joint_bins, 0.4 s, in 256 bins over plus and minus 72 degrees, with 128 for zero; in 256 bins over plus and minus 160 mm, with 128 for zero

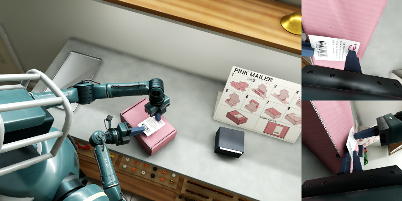R joints 19 3 -66 99 -54 -92 161, 458 -14 97, 91 -30 -29, 30 -1 95, 8. L joints 62 -1 -52 55 53 -93 -50, 561 -16 94, 0 -19 -98, 100 -4 1, 0. Torso joints 422. Base. Camera 70 -401 1186, 41 37 -84, 75 -66 7

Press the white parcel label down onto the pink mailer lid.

119 129 129 136 121 128 123 28 128 128 128 128 128 128 128 0 128 128 128 128
